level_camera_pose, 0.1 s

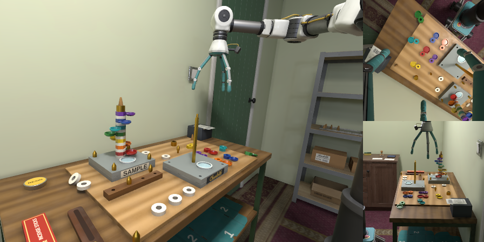R 150 -1 835, 0 100 0, -57 0 -82, 175, tips 0 -96 200, 83 48 200, -83 48 200. Base. Camera 310, 1 18 98, 100 -7 0
R538500459500600500443500418175t500500500i500500500m500500500 B500500500

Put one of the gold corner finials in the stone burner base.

R538501459
